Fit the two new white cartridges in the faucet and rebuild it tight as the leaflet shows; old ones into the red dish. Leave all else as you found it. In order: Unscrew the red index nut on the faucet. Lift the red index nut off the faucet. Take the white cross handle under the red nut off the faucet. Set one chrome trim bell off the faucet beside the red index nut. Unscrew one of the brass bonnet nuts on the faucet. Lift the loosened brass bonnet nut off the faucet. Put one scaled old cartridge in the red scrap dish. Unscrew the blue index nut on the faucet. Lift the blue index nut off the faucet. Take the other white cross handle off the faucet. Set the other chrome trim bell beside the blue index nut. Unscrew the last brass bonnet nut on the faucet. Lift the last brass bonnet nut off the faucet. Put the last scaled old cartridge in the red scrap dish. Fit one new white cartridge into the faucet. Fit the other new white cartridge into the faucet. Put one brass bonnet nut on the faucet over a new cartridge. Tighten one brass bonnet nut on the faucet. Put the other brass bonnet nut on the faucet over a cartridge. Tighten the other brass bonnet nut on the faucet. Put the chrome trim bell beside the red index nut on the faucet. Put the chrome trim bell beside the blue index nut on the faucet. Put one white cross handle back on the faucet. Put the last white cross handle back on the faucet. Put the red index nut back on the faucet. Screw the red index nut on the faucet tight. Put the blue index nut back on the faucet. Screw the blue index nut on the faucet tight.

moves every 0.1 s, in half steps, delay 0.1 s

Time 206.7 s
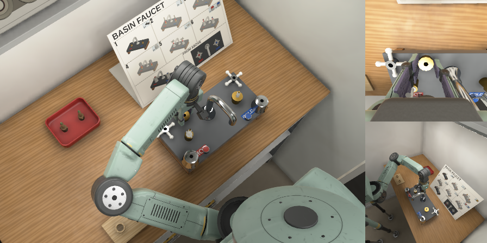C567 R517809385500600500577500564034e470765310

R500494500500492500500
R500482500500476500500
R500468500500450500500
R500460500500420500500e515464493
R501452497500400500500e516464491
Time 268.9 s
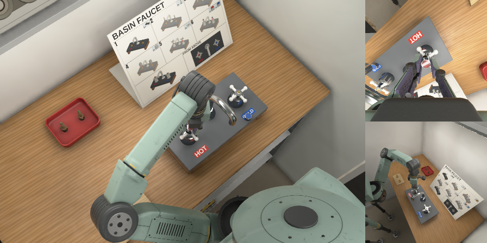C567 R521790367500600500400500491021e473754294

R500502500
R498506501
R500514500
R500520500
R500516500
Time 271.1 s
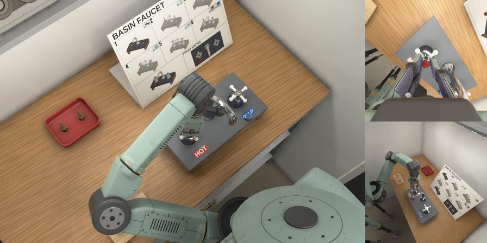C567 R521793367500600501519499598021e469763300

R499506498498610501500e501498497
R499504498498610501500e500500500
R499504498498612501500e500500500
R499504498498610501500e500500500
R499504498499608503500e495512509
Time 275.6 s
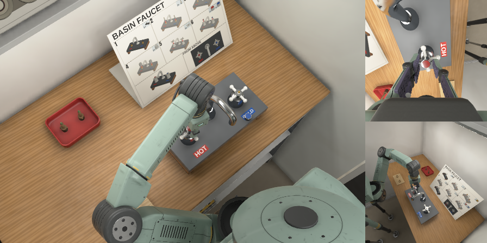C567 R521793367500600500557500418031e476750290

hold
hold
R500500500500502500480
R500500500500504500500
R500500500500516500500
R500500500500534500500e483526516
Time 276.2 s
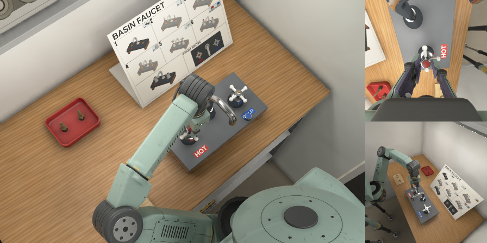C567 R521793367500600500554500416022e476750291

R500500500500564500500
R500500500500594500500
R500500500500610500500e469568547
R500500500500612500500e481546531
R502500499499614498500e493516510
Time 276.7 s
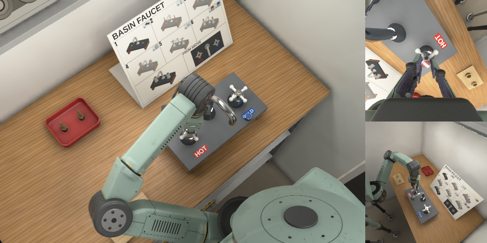C567 R521793367500600500479500402021e469763299

R502500499500610500500e501496497
R502500499500612500500e498502501
R501500497500612500500e500500500
R501500497500612500500e499502498
R501500497500614500500e502498499
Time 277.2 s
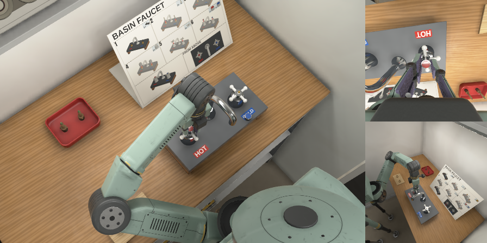C567 R521793367500600500407500464021e469763299

R501500497500612500500e502498499
R501500497498614501500e499502503
R501500497498614501500e500498500
R501500497498614501500e502496499
R501500497500610500500e502498499
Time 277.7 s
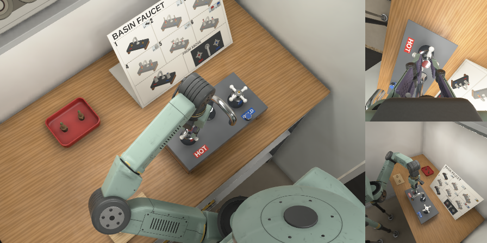C567 R521793367500600500418499558021e469763300

R499500498500614500500e500502500
R499500498498614501500e502494495
R499500498498612501500e501496497
R499500498498610501500e500500500
R499500498500612500500e498504501
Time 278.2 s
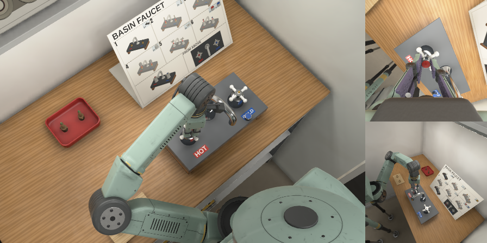C567 R521793367500600500504500600021e469763300

R499500498500614500500e500500500
R499500498498612501500e502492495
R499500498498610501500e502496499
R499500498500612500500e499504503
R499500498500614500500e499502503
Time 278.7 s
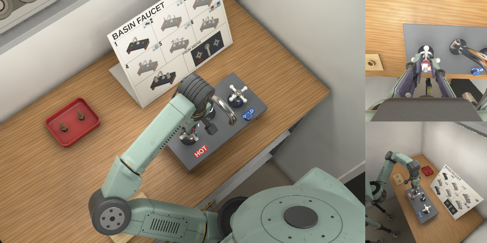C567 R521793367500600500586500551021e469764300

R499500498500612500500e500500500
R499500498500610500500e496512511
R499500498501606502500
R499500498501570502500
R500500500500528500500
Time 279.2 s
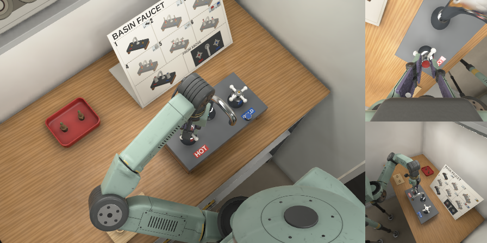C567 R521793367500600500594500466021e467769304

hold
hold
R500500500500498500510
R499500498500494500500e503492492
R500500500500484500500e505484487
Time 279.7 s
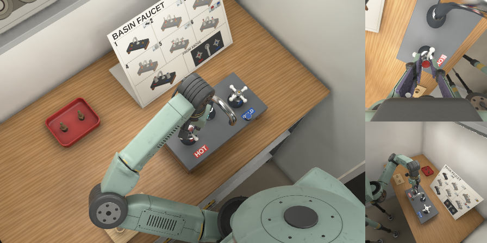C567 R521793367500600500594500465025e467769304

R500500500500466500500
R500498500500434500500
R500500500500406500500e521444460
R500500500500394500500
R500500500500390500500e525448464
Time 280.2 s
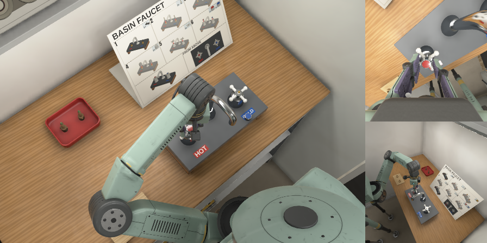C567 R521793367500600500597500526031e472758296

R500498500500388500500e516468477
R500500500499386498500e506490493
R500500500502388499500e499502498
R500500500500388500500e498504501
R500498500500388500500e500500500
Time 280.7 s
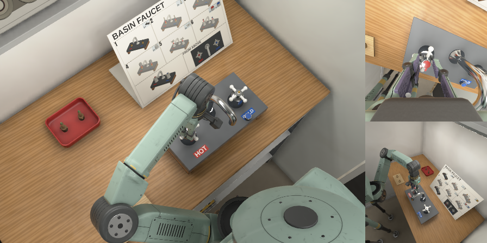C567 R521793367500600500531500595031e474754293

R500500500500388500500e499502503
R500500500500386500500e501498497
R500500500500390500500e503496497
R500500500500390500500e501498497
R500500500500386500500e496504502
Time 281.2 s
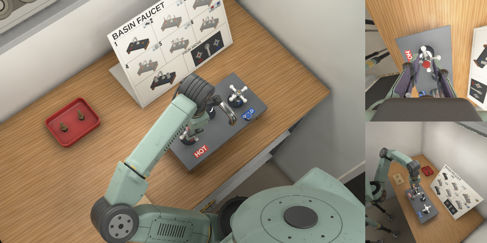C567 R521793367500600500437500578031e474754293

R500500500500388500500e498502501
R500500500500390500500e497506503
R500500500500388500500e500500500
R500500500500386500500e503494497
R500500500500388500500e503496497
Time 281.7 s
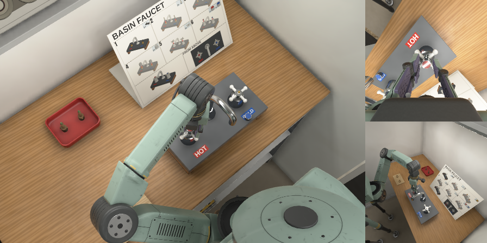C567 R521793367500600500401500490031e474754293

R500500500500388500500e499504503
R498500501500388500500e499504503
R500500500500388500500e497504503
R500500500500388500500e500498500
R500500500500386500500e503494497
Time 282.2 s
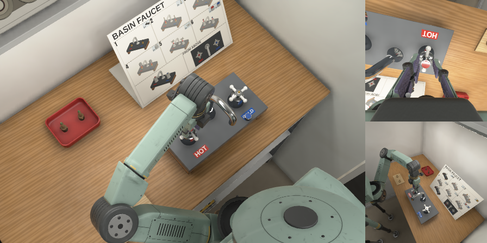C567 R521793367500600500454500411031e474754293

R500500500500388500500e503496497
R500500500500390500500e502498499
R500500500500388500500e509484491
R500500500500394500500
R500500500500434500500
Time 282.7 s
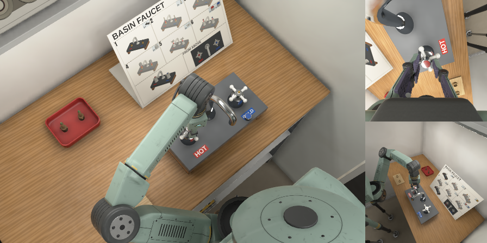C567 R521793367500600500548500412031e476750290

R500500500500472500500
R500500500
hold
hold
hold
R500500500500502500480
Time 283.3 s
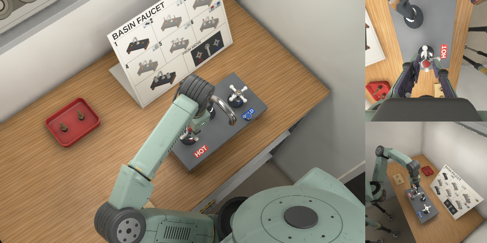C567 R521793367500600500558500419031e478747289

R500500500500504500500
R500500500500516500500
R500500500500534500500
R500500500500566500500e471546529
R500500500500594500500
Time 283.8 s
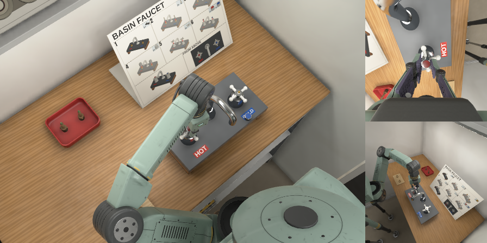C567 R521793367499600500537500407021e475752291

R500500500499610498500
R502500499499614498500
R502500499500610500500e487532524
R502500499500610500500e496508506
R501500497500610500500e501498497
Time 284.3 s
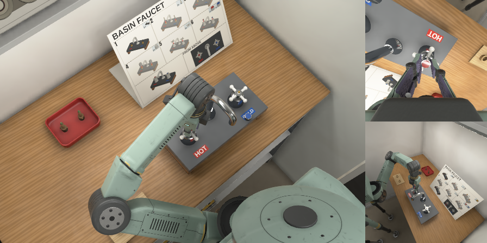C567 R521793367500600500443500418021e469763299

R501500497500614500500e500500500
R501500497498612501500e503494497
R501500497498614501500e502496499
R501500497498610501500e499502503
R501500497498610501500e498502501
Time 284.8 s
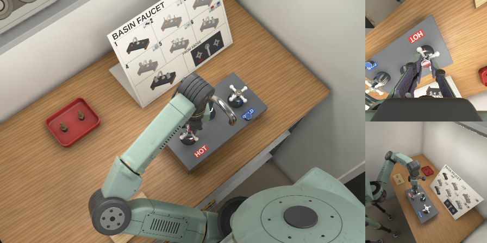C567 R521793367500600500400500503021e469763299

R501500497498612501500e500498500
R501500497500612500500e503494497
R499500498500612500500e501496497
R498500496500610500500e500502500
R498500496501612502500e500502500
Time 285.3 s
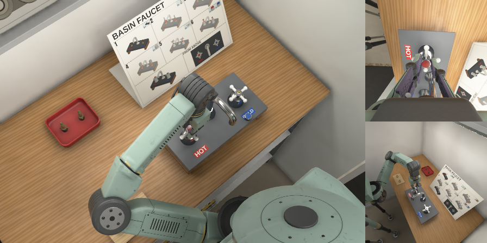C567 R521793367501600500448500585021e469764300

R499500498501612502500e500500500
R499500498501612502500e503492497
R499500498500614500500e501498497
R499500498500612500500e500502500
R499500498501612502500e500500500
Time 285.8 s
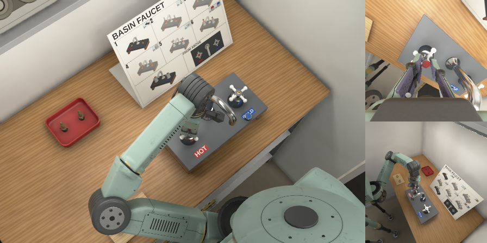C567 R521793367500600500544500590021e469764300

R499500498501610502500e502494495
R497500499500612500500e502494495
R497500499500614500500e500502500
R497500499500614500500e498506505
R500500500500610500500e497510508
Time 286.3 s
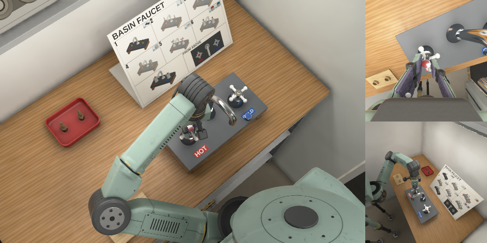C567 R521793367500600500599500513021e469764300

R500500500500602500500e494516511
R500500500500570500500
hold
R500500500500506500500
hold
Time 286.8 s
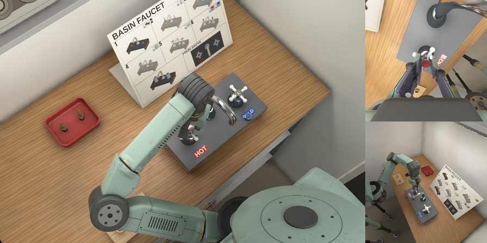C567 R521793367500600500593500464021e468767302

hold
R500500500500498500510
R500500500500494500500
R500500500500484500500
R500500500500468500500e509476481
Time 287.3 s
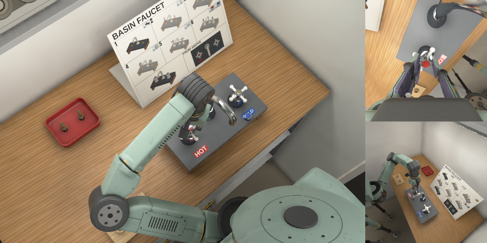C567 R521793367500600500595500468031e468766302

R500500500500434500500
R500500500500406500500
R500500500500390500500
R500500500500390500500e520458471
R500500500500390500500e506486489
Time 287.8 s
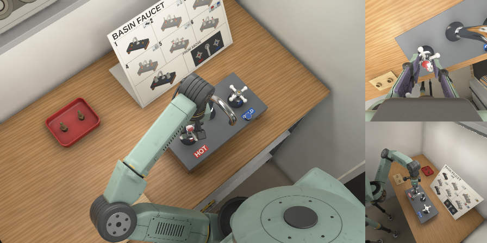C567 R521794367500600500589500545031e474754293

R500500500500390500500e496506502
R500500500500388500500e498504501
R500498500500386500500e503496497
R500498500500388500500e501498497
R500500500500390500500e500500500
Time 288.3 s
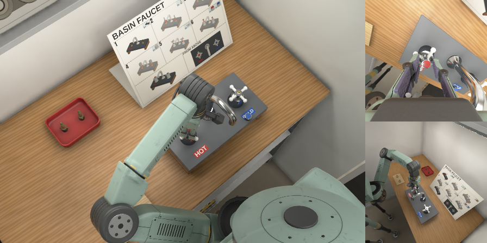C567 R521793367500600500511500599031e474754293

R498500501500390500500e498502501
R500500500500388500500e497506503
R500500500500388500500e497504503
R500500500500388500500e503496497
R500500500500388500500e501498497
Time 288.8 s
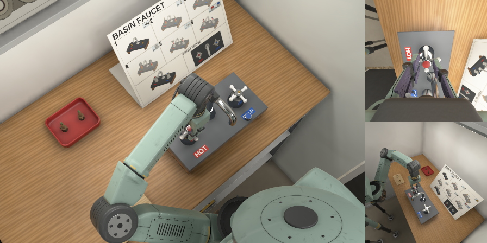C567 R521793367500600500423500564031e474754293

R500500500500390500500e500500500
R500500500500388500500e498502501
R500502500500388500500e497506503
R500500500500386500500e499504503
R500500500500388500500e503494497
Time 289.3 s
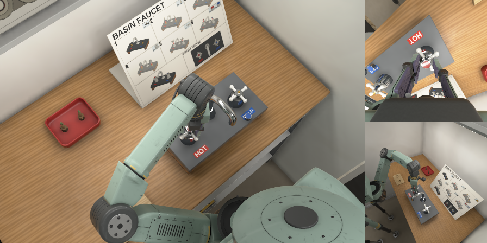C567 R521794367500600500402500480031e473754293

R500500500500386500500e502496499
R499500498500390500500e500500500
R500500500500388500500e500502500
R500500500500386500500e502498499
R500500500500390500500e499502503
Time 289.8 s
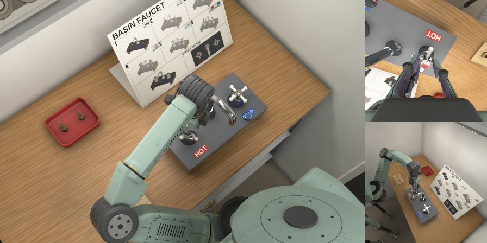C567 R521793367500600500473500404031e474754293

R500500500499390498500e506490495
R500500500499388498500e510482489
R500500500500392500500e515476484
R500500500500430500500
hold
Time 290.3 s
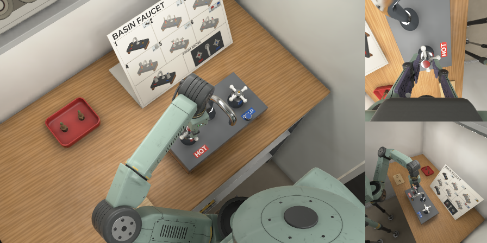C567 R521794367500600500557500418031e476750290

R500500500500496500500
hold
R500500500500500500480
R500500500500502500500
R500500500500504500500
R500500500500516500500
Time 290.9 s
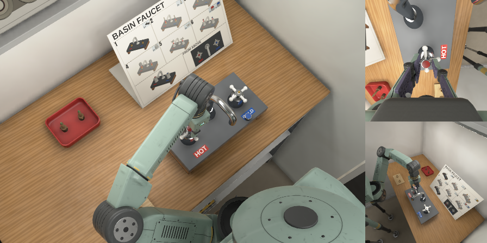C567 R521794367500600500558500418022e476750290

R500500500500534500500
R500500500500566500500e473544528
R500500500500594500500
R500500500500608500500
R500500500500614500500e479546532
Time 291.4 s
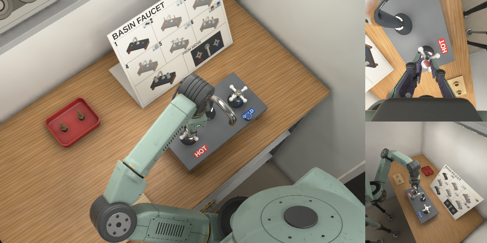C567 R521794367500600500509500400021e470760297

R500500500500612500500e491522513
R502500499500612500500e500500500
R502500499500614500500e500500500
R502500499499612498500e498502501
R501500497499610498500e499502498
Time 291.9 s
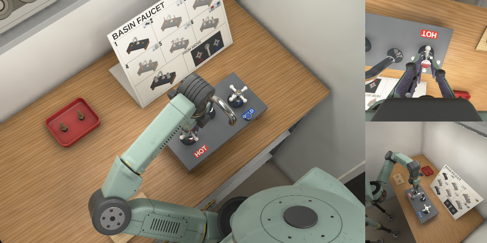C567 R521794367499600500422500438021e469763300

R501500497499614498500e499502498
R501500497500614500500e502496495
R501500497500612500500e499500498
R501500497499614498500e498504501
R501498497499612498500e499504503
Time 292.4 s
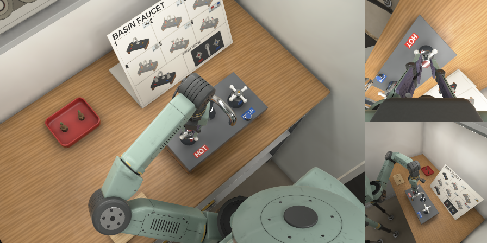C567 R521794367500600500405499532021e469763300

R501498497499612498500e500502500
R501498497500610500500e502494495
R499498498498612501500e501496497
R499498498498612501500e499502503
R499498498498612501500e500500500
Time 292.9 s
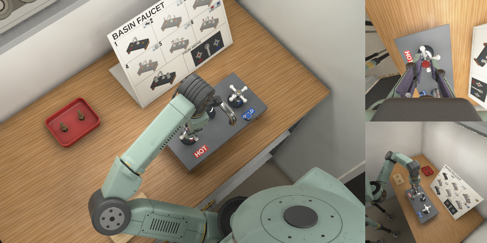C567 R521794367500600501475499597021e469764300

R499498498498612501500e502492495
R499498498498614501500e502492495
R499498498498612501500e498500501
R499500498500614500500e497506503
R499500498500612500500e498504501
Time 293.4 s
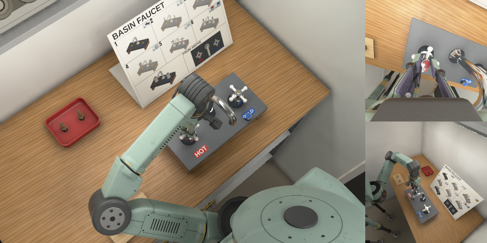C567 R521794367500600500567500574021e469764300

R499500498500614500500e502496495
R499500498500614500500e502496495
R499500498501614502500e497510508
R499500498499606503500
R500500500498572501500e490530527
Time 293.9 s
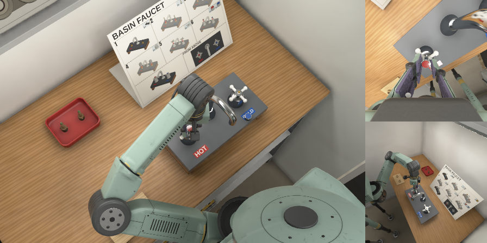C567 R521794367500600501599500486021e468766301

R500500500499532498500
hold
hold
R499500498500500500511
hold
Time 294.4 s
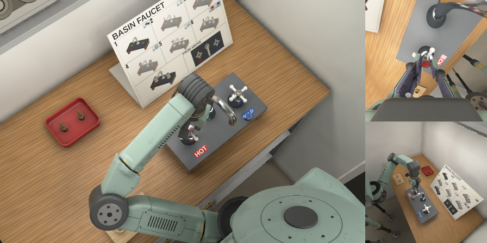C567 R521794367500600500593500464021e468768303

hold
hold
R501496502
R500476500
R505454497
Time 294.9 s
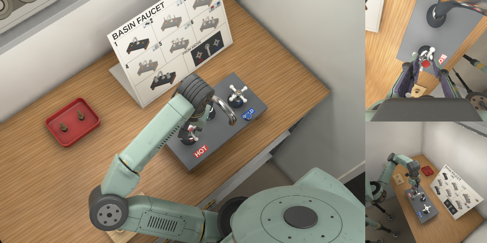C567 R521793367500600500593500464032e468767303

R525434486
R547428474
R571440458e527440501
R587464449e527444496
R596484449e529448502
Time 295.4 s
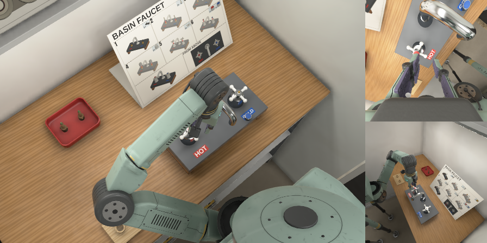C567 R532778360500600500593500464032e474755304

R600492458498498501500e530452517
R603496485499490498500e535460557
R601496519499478498500e538474597
R580496558499462498500e541488613
R562498586499448498500e543498612
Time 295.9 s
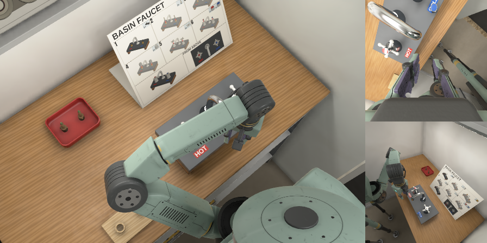C567 R557775356499600500596501474032e484746320

R543510599501442497500e538514606
R536526602501440497500e532526598
R526554589502440499500e521528570
R520578572502440499500e509536553
R514598549502440499500e496540535
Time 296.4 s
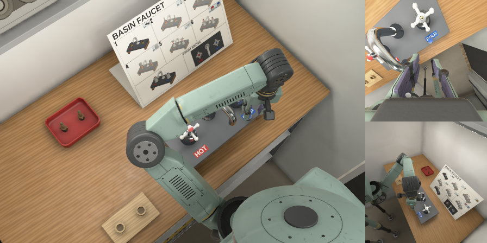C567 R567782379499600499597501524032e491751341

R507600530502442499500e487552530
R501582513502448499500e485542516
R500558504502460499500
R498530501502476499500
R500510500
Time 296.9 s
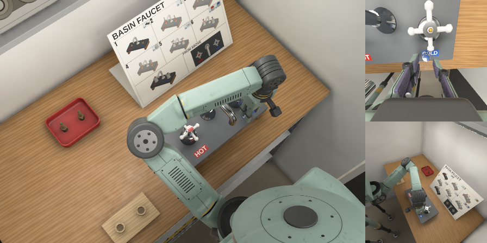C567 R569802385500600500578500563032e489758345

hold
R500500500500500500500
R498502501
R498514501
R499526503
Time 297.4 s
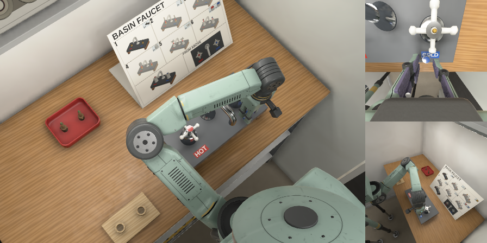C567 R569804385500600500577500564032e489758345

R501530502
R500526500
R500516500
R500506500
hold
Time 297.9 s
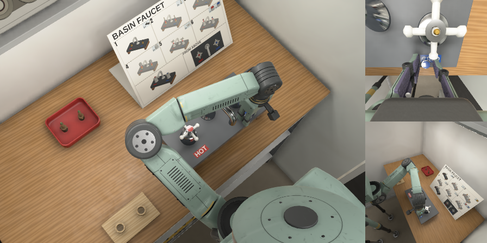C567 R569809385500600500577500564032e488761346

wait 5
R500500500500500500479
hold
hold
hold
hold
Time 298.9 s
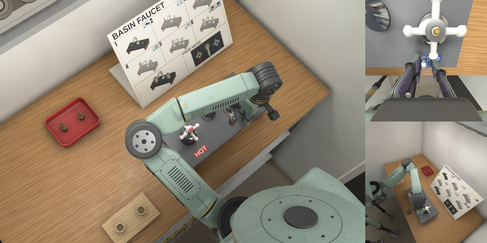C567 R569809385500600500577500564022e488761346

hold
hold
hold
R500494500500490500500
R500480500500476500500e502500504
